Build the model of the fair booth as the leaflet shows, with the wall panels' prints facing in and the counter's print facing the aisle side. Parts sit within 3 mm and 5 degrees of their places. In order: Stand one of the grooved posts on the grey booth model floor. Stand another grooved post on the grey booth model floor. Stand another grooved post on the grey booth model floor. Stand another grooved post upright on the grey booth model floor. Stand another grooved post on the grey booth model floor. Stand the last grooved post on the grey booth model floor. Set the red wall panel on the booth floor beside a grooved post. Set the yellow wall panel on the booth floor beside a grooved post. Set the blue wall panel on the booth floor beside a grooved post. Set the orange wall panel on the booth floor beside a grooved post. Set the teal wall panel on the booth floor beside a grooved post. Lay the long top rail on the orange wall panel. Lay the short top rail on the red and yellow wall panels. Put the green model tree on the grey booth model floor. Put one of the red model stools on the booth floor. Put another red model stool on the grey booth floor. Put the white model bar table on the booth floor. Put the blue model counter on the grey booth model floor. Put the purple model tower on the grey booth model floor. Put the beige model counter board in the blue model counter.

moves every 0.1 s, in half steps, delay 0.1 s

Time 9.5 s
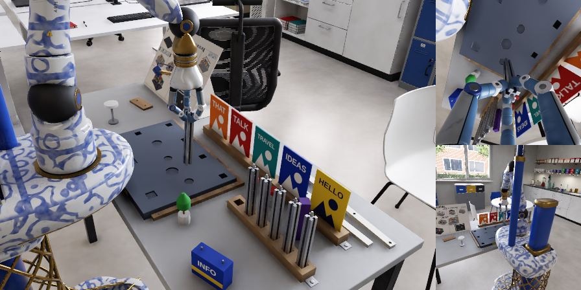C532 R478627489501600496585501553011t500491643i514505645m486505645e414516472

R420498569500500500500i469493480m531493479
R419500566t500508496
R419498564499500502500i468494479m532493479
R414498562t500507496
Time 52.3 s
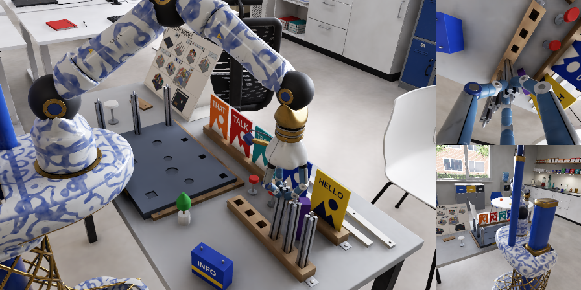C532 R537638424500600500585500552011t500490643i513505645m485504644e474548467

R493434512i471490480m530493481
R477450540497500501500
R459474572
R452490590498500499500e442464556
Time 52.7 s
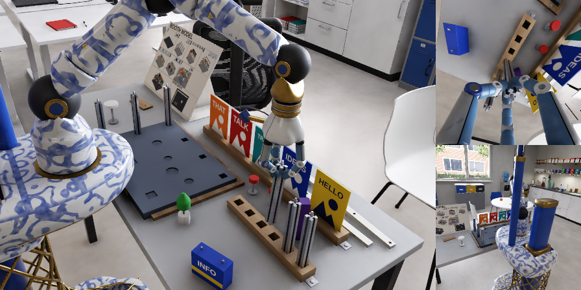C532 R533627430500600499585500552011t500491643i514505645m485505644e468541470

R450498590t500511494i470490480m530493482e443470554
R450500590
R450500590497498501500
R450502590t500510494i470490479m531493481
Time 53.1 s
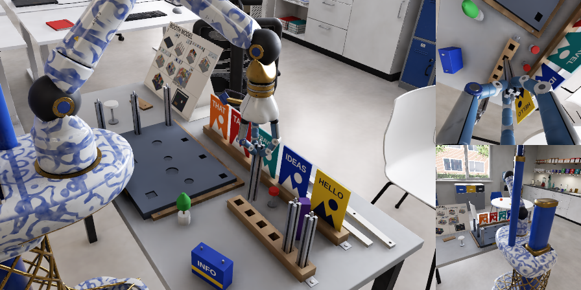C532 R522626450501600498585500552011t500491643i514505645m485506645e455533481

R450502590
R451500588499500502500e444484531
R450498590i469490479m531494481e443488533
R450500590497500501500t500509495
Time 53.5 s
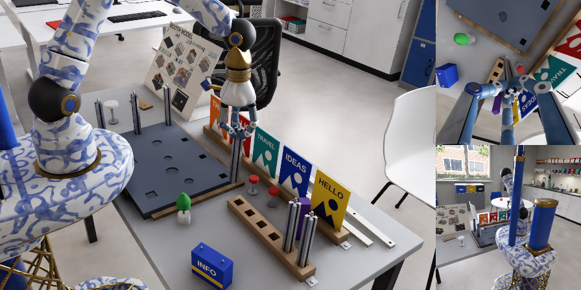C532 R511627469502600496585501553011t500491643i514505645m485506645e441528488

R450502590
R450500590500500500500t500508495i468491478
R450500590500500500500
R451500588m531494480e454502522
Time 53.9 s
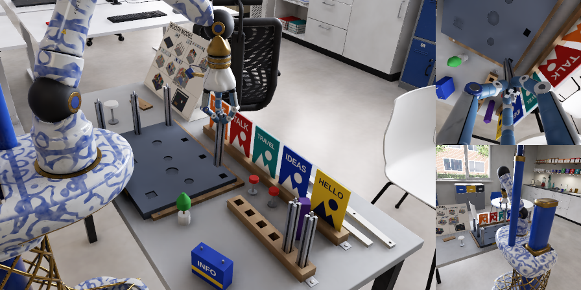C532 R501627489502600495585501553011t500491643i514505645m485506645e429526492

R450500590500498500500t500507496
R450500590498498499500
R451500588m532495480
R453502589t500506496i468492478e464514529
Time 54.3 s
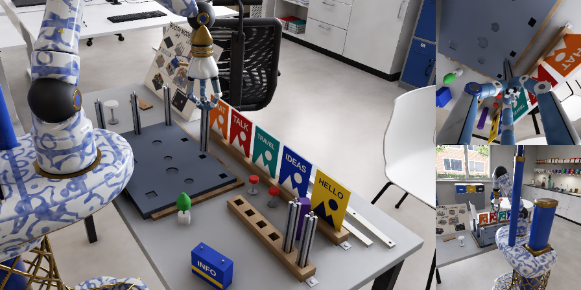C532 R490627509503600493585501553011t500491643i514505645m485506645e419527497

R451502588499500502500t500506497
R451500588i467492478
R452500584500500500500
R463504569t500505497i467492477m532495480
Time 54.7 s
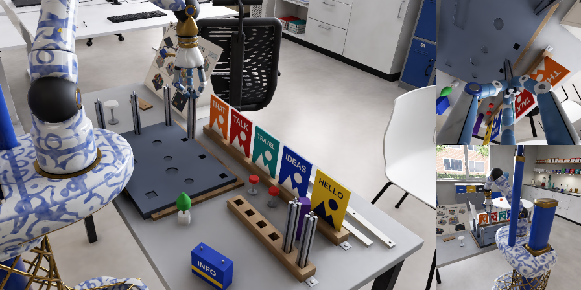C532 R479628529503600492585502553011t500491643i514505645m485506645e411530503

R472510553500500500500
R484512528
R494508510t500505498i467493477
R499506502t500504498i466493477
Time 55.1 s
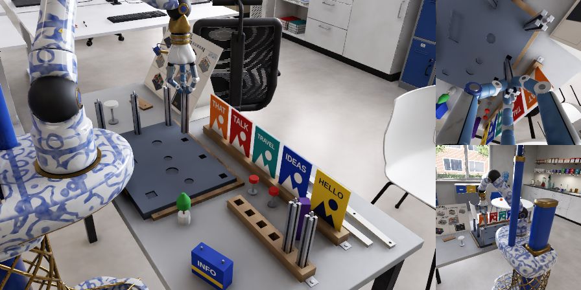C532 R474630539503600491585502553011t500490643i514505645m485506645e407533507

R500502500
hold
hold
Ri466494477
hold
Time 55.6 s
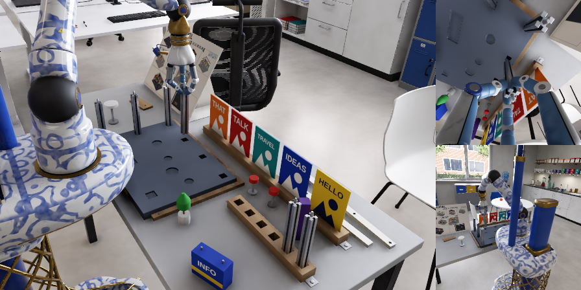C532 R473630539503600492585502553011t500490643i514506645m485506645e407534508

hold
R500514500500502500500t500503498
R500530500500504500500e499514517
R501530498i466494476e500514515
R501520498e501508509
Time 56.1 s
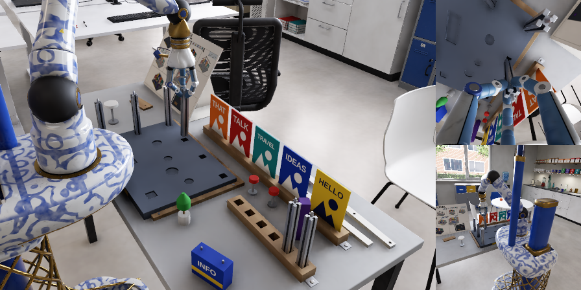C532 R473634539503600492585502552011t500490643i514506645m485506645e407535510

R501512498
R500508500
R500504504
R501500507t500503499
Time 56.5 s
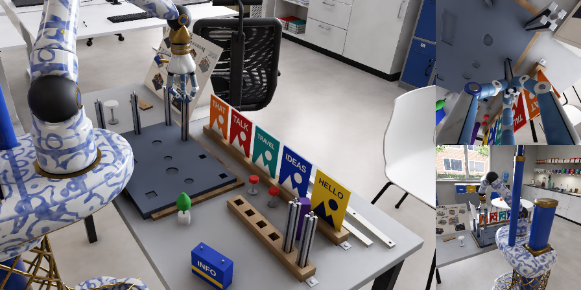C532 R474637539503600492586502552011t500490643i514506645m485506645e408537511

R501500507
R501502507m533495479
hold
R500504500503500499500
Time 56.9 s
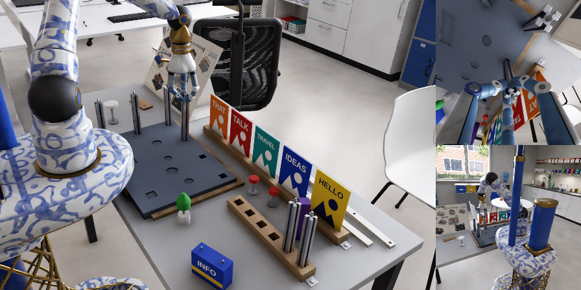C532 R474637540503600492586502552011t500490643i514506645m485506645e408537512

R498506488507500499500
R494508478512500498500i465494476
R494510474514500497500
R494510474514500497500m532495480
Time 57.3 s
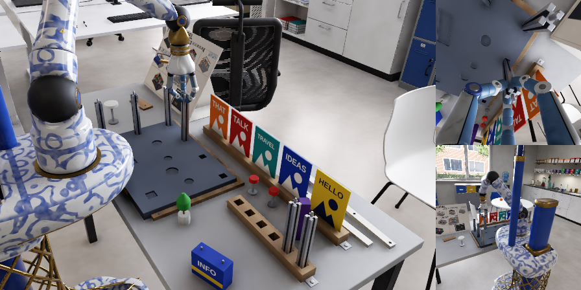C532 R473637538505600496586498552011t500490643i514505645m485506644e408535509

R497512481509502499500
hold
R500512500499500502500t500515490i472486480m526487482
hold
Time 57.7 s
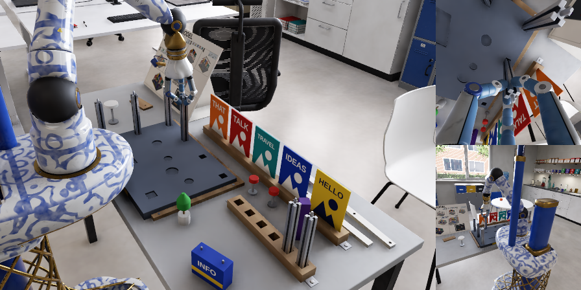C532 R473638535506600504586493551011t500490643i514505645m485506644e408530504

R501510498m526488483
R501498498t500514491i471488481
R500488500
R501476507496500500500
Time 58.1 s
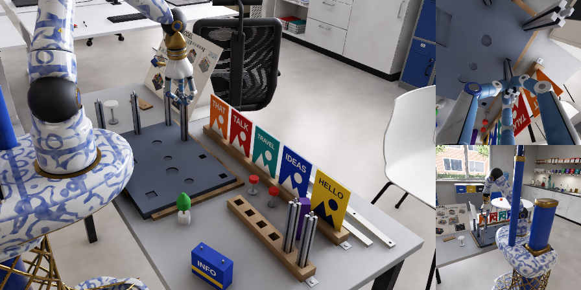C532 R473637535506600504586493551011t500490643i514504645m485505644e408530503

R502470512491500501500
R505476515488500502500
R506482518488500504500
R504486512490500504500
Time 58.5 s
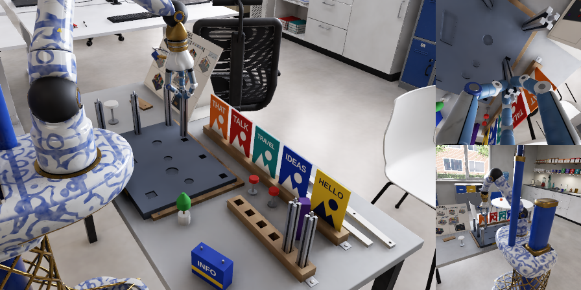C532 R473632537505600498586497551011t500491643i514504645m485504644e407531505

R501492507493500501500
Ri471488480m527491483
hold
hold
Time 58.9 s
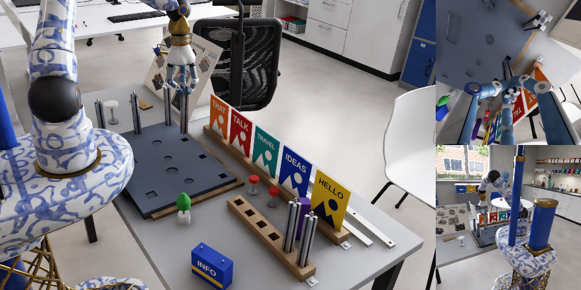C532 R474630539504600492586501551011t500491643i514504645m485505644e407534508

hold
hold
R498516499504498500500
R499532497507496499500
R501528498e500506506
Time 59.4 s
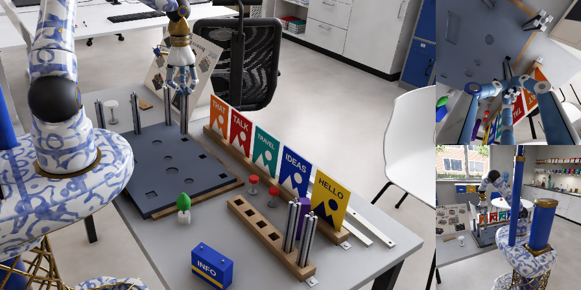C532 R473632539504600494585500552011t500491643i514504645m485505644e407534508

R500520500e498510510
R500514500
R500508500
R501502503
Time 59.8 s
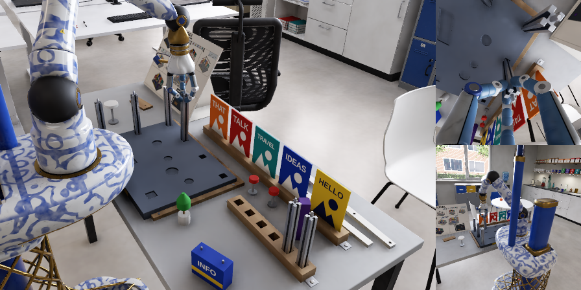C532 R474637539504600495585499553011t500491643i514504645m485505644e408535509

R500502504
R501502507
R501502507i470489479m528492483
R502504505
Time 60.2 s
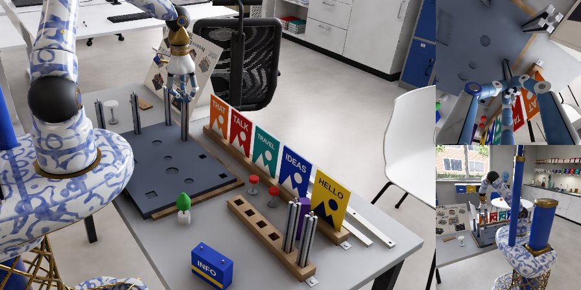C532 R474638540504600495585499553010t500491643i514504645m485505644e408536510

R500504500503500499500
R498506488507500499500
R496508479512500498500t500513492
R494508472514500497500
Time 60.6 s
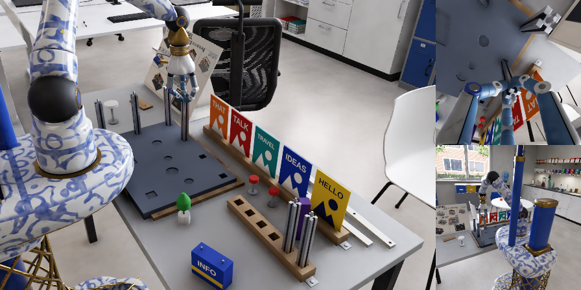C532 R474638540505600498585497553010t500491642i514505645m485505644e408535509

R494510474514500497500
R496512483
hold
hold
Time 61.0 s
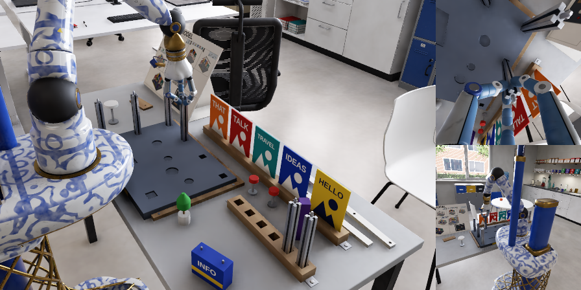C532 R473638535507600507585490552010t500491642i514505645m486505644e408529502

R501500498
R500488500
R501478507497500501500
R502472512492500503500t500512493m529493483
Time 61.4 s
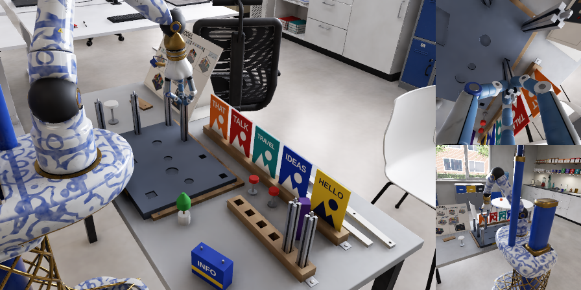C532 R473637535507600507585491552010t500491642i514505645m485505644e408529501

R505476515488500504500
R504480517486500503500
R504486512491500501500
R501492507494500500500
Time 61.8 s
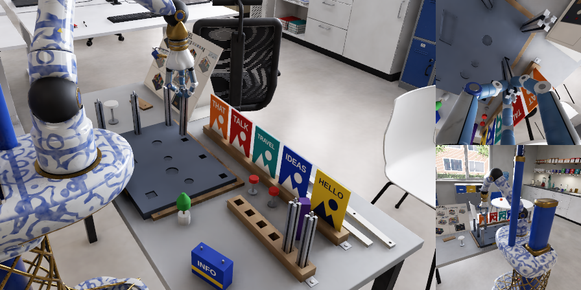C532 R473632538505600499585497553010t500491642i514505645m485506644e407531504

R501496503
hold
hold
hold
Rt500511493i469489478m529492481
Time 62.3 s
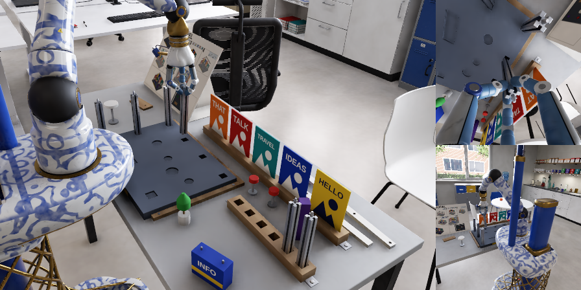C532 R473631539505600496585498553010t500491642i514505645m485506644e407532506

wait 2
R500514500501504498500e494508510
R500530500502506496500
R498530499502504496500
R499522497
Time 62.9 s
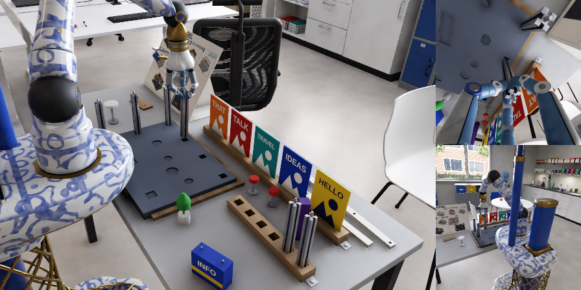C532 R474635539507600496586496551010t500491642i514505645m485506644e406534508

R500512500
R500508500
R501504503t500510494m529491481
R500500504
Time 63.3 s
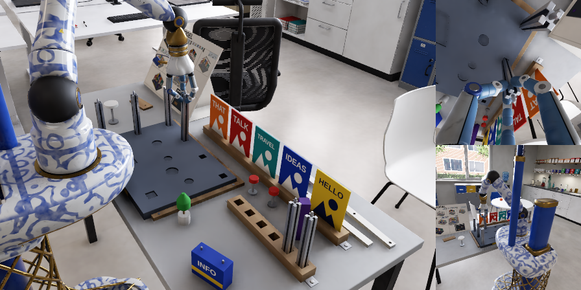C532 R474638539507600497586496550010t500491642i514505645m486506644e406535509

R501502507
R501502507
R500502504
R500506500502500501500
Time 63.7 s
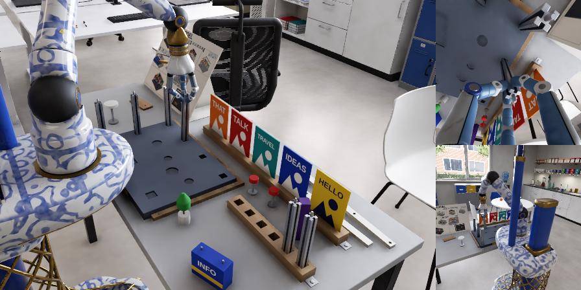C532 R474638540507600496586496550010t500491642i514504645m486506644e407535510

R498506490507500499500
R494508478512500498500
R492510473514500497500t500509495i468490477
R492512473514500497500
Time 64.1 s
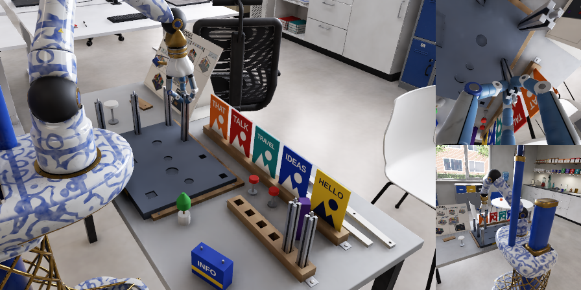C532 R473638538508600503586491550010t500491642i514504645m486506644e407533507

R493512484
Rt500513492i472487481m526487483
hold
hold
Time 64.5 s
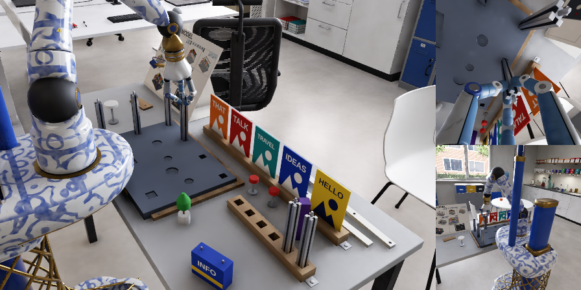C532 R473638535510599508586487549010t500492642i514504645m486506644e407529501

R500500500
R500488500
R502478505496500500500
R504470512492500503500
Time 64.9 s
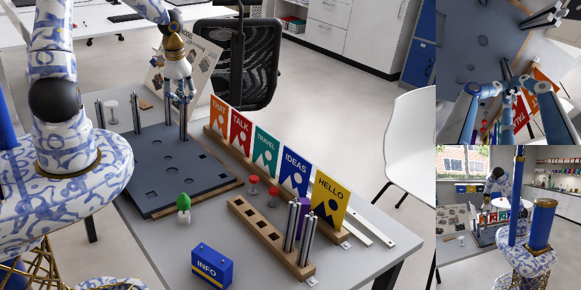C532 R473637535509599507586488550010t500491642i515504645m486505644e407528501

R504476517488500504500
R505482515486500503500
R502486512491500501500
R500492504496500500500e494510515
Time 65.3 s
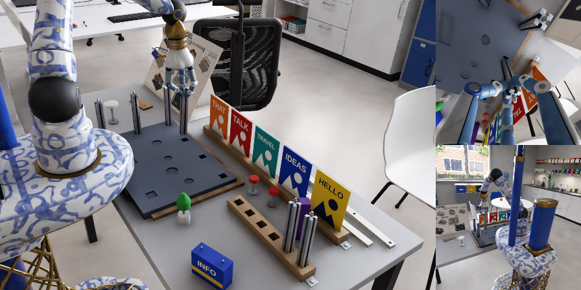C532 R473631538507600498586494550010t500491642i515504645m486505644e406531504

R501496503497500501500e496508509
hold
hold
hold
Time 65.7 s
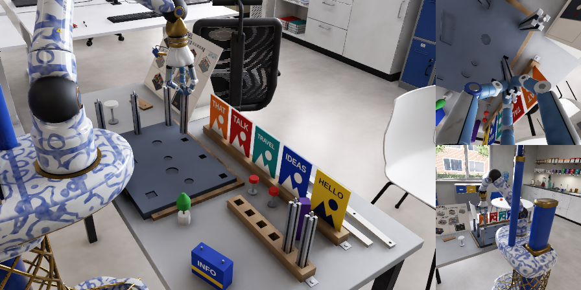C532 R474631539507600497586496550010t500491642i515504645m486505644e405532506

Ri471488480m526489483
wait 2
R499516497503500497500
R497530497504498495500
R499528497
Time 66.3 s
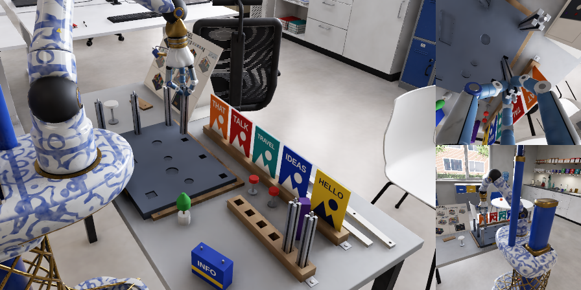C532 R473632539508600498586494550010t500491642i515504645m486505644e405532506

R501520498501500498500
R500514500
R500508500
R501504503
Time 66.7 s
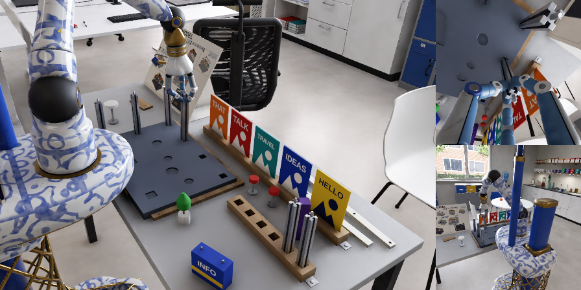C532 R473638539509600499586493551010t500491642i515504645m486505644e405533507

R500502504
R501502507m527490482
R501502507
R502504505
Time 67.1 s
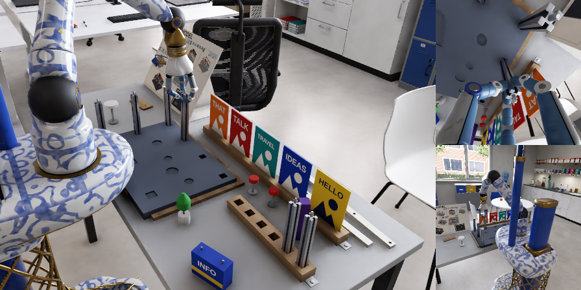C532 R474638540510600499586492551010t500491642i515504645m486505644e406534508

R500506500503500499500
R498506490507500499500
R496508479512500498500
R494510472514500497500
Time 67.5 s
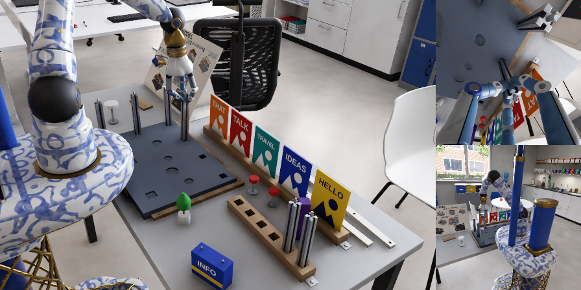C532 R474638540510599501586491551010t500492642i515504645m486506644e406533507

R494512474512500498500
R496512483507500499500t500512493i469489480m525487483
hold
Rt500510494i468492479
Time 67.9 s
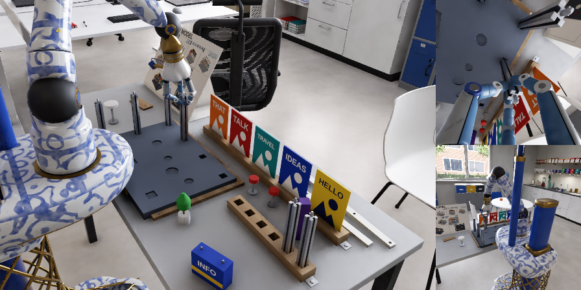C532 R472638535512599510585484550009t500493641i516501645m487508644e407528500

Rt500506497i468497481m526486482
R500504500
R499494502t500505498i468501482m524482482
R498484504497502501500i467503482m524481481
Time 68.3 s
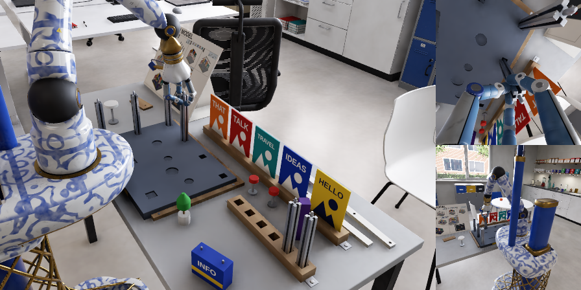C532 R473639535512599510585484550006t500497639i514496643m488510644e407528500

R500486511493506501500i468504482m524480480
R501494518488508502500i467505482m525480479e482526538
R504498521487508501500i467505481m525479478
R505498519487508501500t500504497
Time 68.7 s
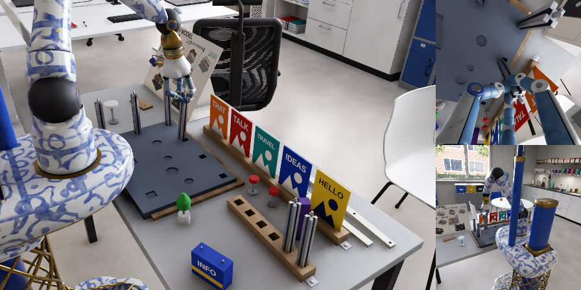C532 R473637537512599505587488547006t500496640i514497643m486508645e404530503

R504498512491506501500t500504498i466503480m528484478
R501498509493504501500t500507496i477488483m522496488
R500500504t500507497m522497488
Rt500488508i519498512m496513507
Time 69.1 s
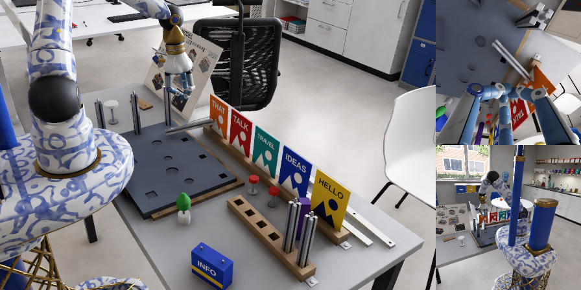C532 R473636540511599496589492544001t500498638i491508635m490495640e403535509

R500500500t500492508i515497511m500511506
Rt500495506i513497509m502510505
Rt500505502i504497504m505504502
Ri499497501m505499500
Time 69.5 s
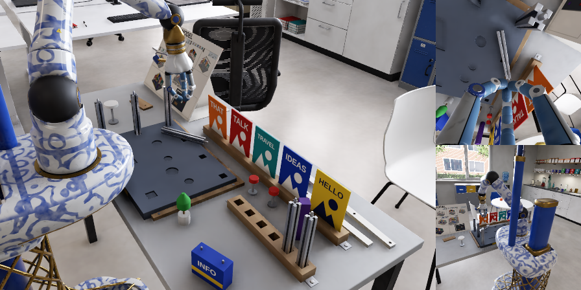C532 R473636540511599495590492544003t500490647i505505646m489505646e403536510

Rm505498500
R499502497499502502500t500497499i503500499m501500499
R500512489500508506500t500491499i507503499m495503499
R500524478497516512500t500487500i512506499m490506499
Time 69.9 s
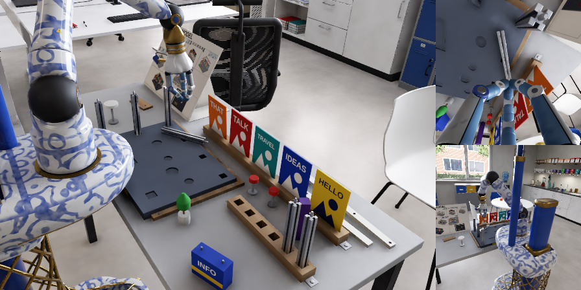C532 R473637540510599495590493543001t500493648i506505648m492505648e403536510

R500534470496526520500t500484500i515508500m486508500
R497540466496532524500t500484499i515508500m486508500
R498540469497532527500m490506500
R497538475497532527500
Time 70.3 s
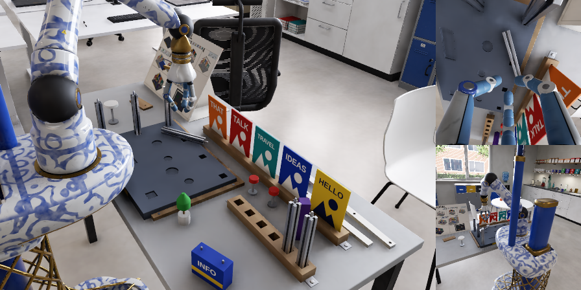C532 R472644534496600492596506526032t500475647i520512647m480512647e410539513

R497536481499534528500
R496532488501534529500
R499528493503532529500
R502526501506532528500e556534510
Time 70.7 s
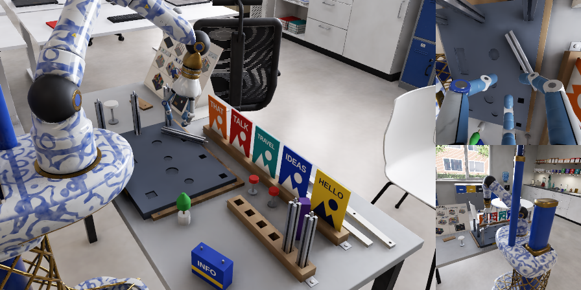C532 R471652530473596495596527501044t500469646i526515647m474515647e422545517

R504524506507532529500
R508520512508532527500
R513516516508532527500
R516514519511530526500
